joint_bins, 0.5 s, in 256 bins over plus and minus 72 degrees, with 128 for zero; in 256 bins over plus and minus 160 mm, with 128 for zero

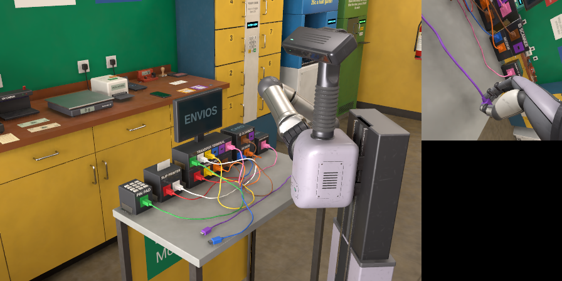R joints 145 56 -117 125 -74 87 17, -50 -491 903, -13 -19 -97, 82 -58 1, 10, tips 13 26 104, 19 47 105, 5 51 105, -8 34 51. Torso joints 742. Base. Camera 422 1127 1617, -4 -93 -36, -100 4 -1

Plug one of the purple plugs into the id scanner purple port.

125 124 123 123 115 139 126 0 128 128 128 128 127 128 128 128 128 128 129 125 128 128 128 128
